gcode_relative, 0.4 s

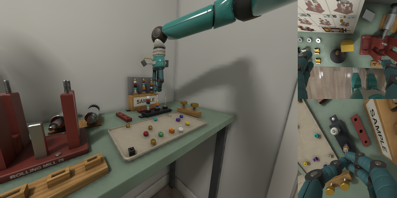R 546 -365 907, 0 1 -100, 92 -38 0, 0, tips 0 -7 145, 12 4 146, -12 3 146. L 509 225 1079, 0 0 -100, 0 -100 0, 126, tips 0 75 145, 12 -74 147, -12 -74 147. Base. Head -34 10. Camera 170 -52 944, 81 -55 -18, -56 -83 0

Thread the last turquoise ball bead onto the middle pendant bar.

T1 G91 G1 X-6.8 Y6.1 Z0.9 A0.0 B0.0 C-3.9 S0.0
T1 M100 (thumb) 0.0 -4.3 0.4
T1 M100 (index) 0.0 6.0 1.0
T1 M100 (middle) 0.0 6.1 0.5
